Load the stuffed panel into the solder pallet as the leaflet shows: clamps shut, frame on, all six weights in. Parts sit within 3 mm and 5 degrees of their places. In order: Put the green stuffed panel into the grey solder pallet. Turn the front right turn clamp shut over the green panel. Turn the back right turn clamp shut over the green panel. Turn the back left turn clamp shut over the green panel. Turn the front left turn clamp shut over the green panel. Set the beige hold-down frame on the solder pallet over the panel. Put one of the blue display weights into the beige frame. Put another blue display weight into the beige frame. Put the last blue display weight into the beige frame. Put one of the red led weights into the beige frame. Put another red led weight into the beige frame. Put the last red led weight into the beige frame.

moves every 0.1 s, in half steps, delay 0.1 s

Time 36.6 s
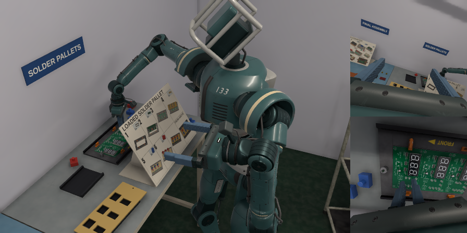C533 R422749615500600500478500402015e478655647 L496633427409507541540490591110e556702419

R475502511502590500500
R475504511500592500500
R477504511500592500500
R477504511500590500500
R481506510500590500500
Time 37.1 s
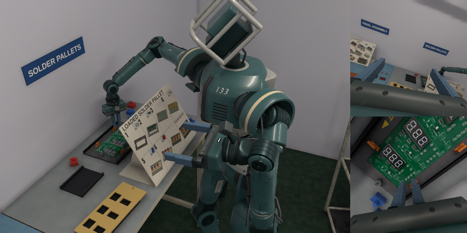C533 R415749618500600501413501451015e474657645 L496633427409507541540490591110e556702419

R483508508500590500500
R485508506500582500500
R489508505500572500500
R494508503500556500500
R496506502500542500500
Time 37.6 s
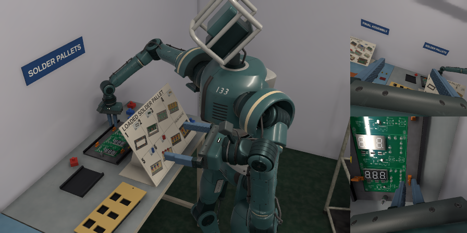C533 R411751620500600501402500519015e472659643 L496633427409507541540490591110e556702419

R498502500500524500500
R500500500500510500500
hold
hold
R502508504502502500500
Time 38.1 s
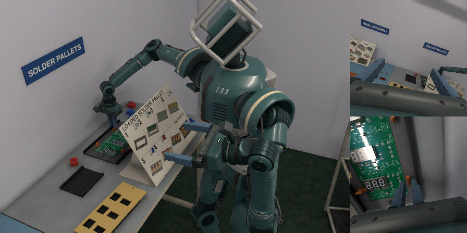C533 R411752621500600500411500545015e471660643 L496633427409507541540490591110e556702419

R505514508
R503518506
R500518502
R500516500
R500512500500500500485
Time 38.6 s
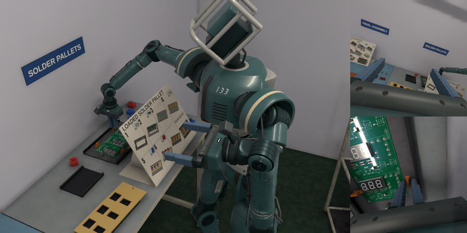C533 R411755622500600501411500546015e471661643 L496633428409507541540490591110e556702419

hold
R500502500
hold
R500500500500496500500
R500500500500474500500
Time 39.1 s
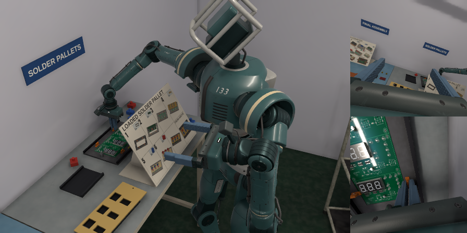C533 R411757622500600501411500545005e470661642 L496633427409507541540490591110e556702419

R500500500500446500500
R502500500500414500500
R502500500498394500500
R502500500498386500500
R502500500498386500500
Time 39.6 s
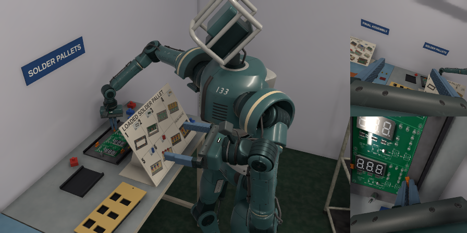C533 R411757622500600502402500481005e470661642 L496633427409507541540490591110e556702419

R502500500498390500500
R502500502498400500500
R502500502498422500500
R502500502500444500500
R502500500500468500500
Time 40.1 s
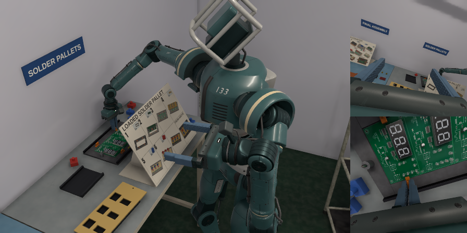C533 R412757622500600501449501414005e471661643 L496633427409507541540490591110e556702419

hold
hold
R502500500500496500511
hold
hold
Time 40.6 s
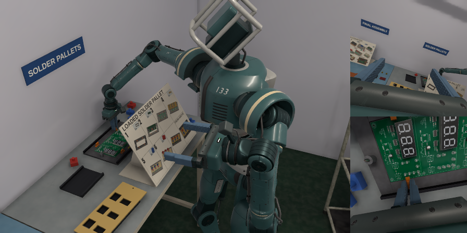C533 R412757622500600501457501410012e471661643 L496633427409507541540490591110e556702419

R500500500
R500498500
R500484500
R498470496500508500500
R490466483500536500500
R482472466500564500500
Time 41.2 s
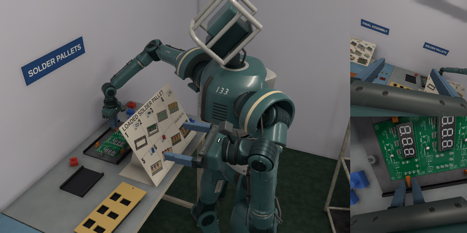C533 R412755622500600501457501410016e472660643 L496633428409507541540490591110e556702419

R474482448500580498500
R469490437500584498500
R464494429500584498500e460520466
R464498425500584500500
R464500427500586500500
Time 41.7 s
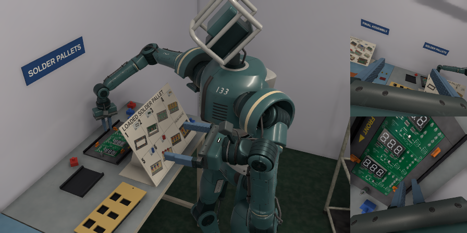C533 R405749608501600501409501459016e465664638 L496633428409507541540490591110e556702419

R466506431500584500500
R470510443502576500500
R477514452500566500500
R487514471500550500500
R494512485500536500500
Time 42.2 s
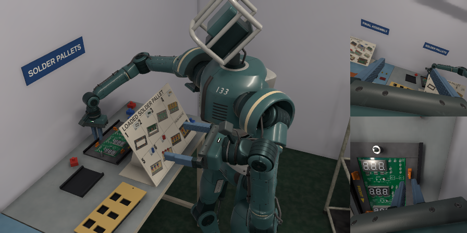C533 R396751591500600501404500528016e456670627 L496633427409507541540490591110e556702419

R497508494500520500500
R498504500500508500500
R500500502500502500500
hold
R500500500
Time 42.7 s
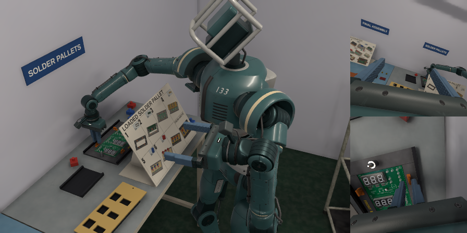C533 R395752589500600501411500545016e455671625 L496633427409507541540490591110e556702419

hold
R500502500
R498512502
R496522502500502500500
R496522502
R498516500500500500484
R500508500
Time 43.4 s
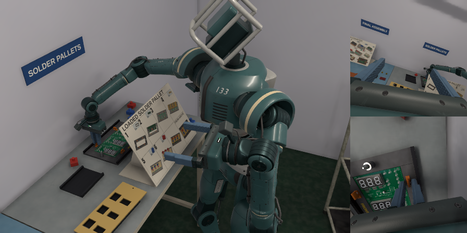C533 R395756590500600501411500546016e454673624 L496633427409507541540490591110e556702419

hold
hold
R500500500500496500500
R500500500500474500500
R502500500500444500500e498494500
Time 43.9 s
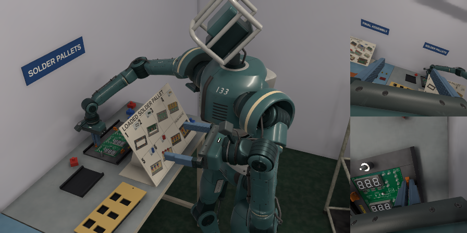C533 R394757589500600501411499545005e454673624 L496633427409507541540490591110e556702419

R502500500498414500500
R502500500498394500500
R504500500498386500500
R504500500498386500500
R504500500498390500500e500494502
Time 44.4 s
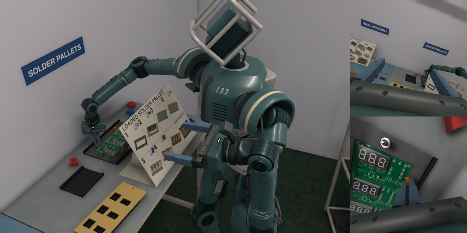C533 R395757589500600502402500481005e454673624 L496633427409507541540490591110e556702419

R504500500498402500500
R504500500498420500500
R504500500500442500500
R504500500500466500500
hold
